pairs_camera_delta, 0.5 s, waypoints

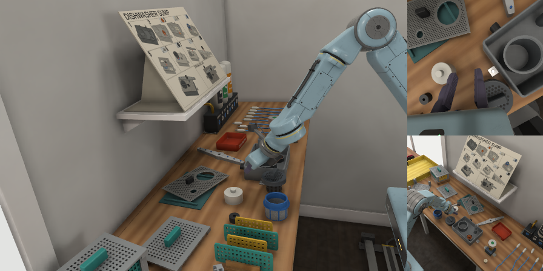R 167 96 1018, -36 61 71, 70 -33 63, 33. Camera 572, -9 -92 -37

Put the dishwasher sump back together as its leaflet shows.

position x=-44 y=+35 z=-54 rotation rx=+0.8 ry=-10.8 rz=-1.3
